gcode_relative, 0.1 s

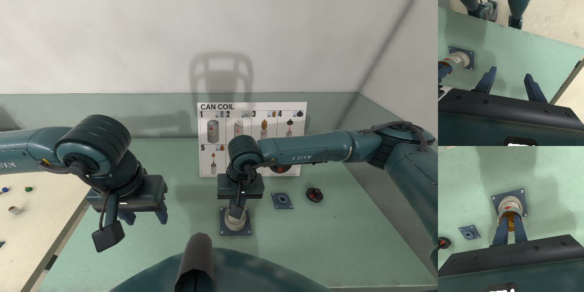R 337 -83 909, 0 0 -100, 8 100 0, 13. L 280 129 1002, 0 0 -100, 8 100 0, 60. Base. Camera 113 -9 1344, 74 -8 -67, -10 -99 0

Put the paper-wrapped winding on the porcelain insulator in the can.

T1 G91 G1 X0.1 Y0.0 Z-0.9 A0.0 B0.0 C0.0 S27.5
